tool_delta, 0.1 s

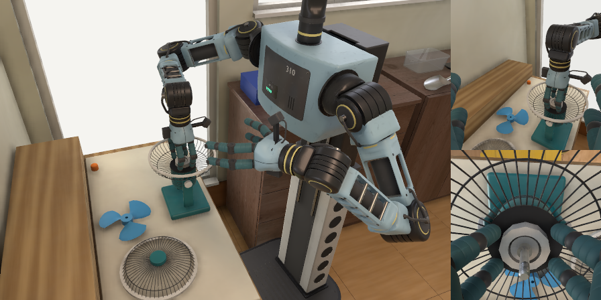R -115 694 897, 1 100 0, 40 0 -92, 43, tips 18 -30 131, 19 30 130, -19 30 131, -19 -30 131. L 24 458 660, -77 15 62, 63 4 77, 112, tips 19 66 131, 19 -66 131, -19 -66 131, -19 66 131. Base. Camera 883, 1 59 81, 100 -2 0

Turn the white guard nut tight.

R500499499501500426501t500500500i500500500m500501500r500500500 L500500500 B500500500
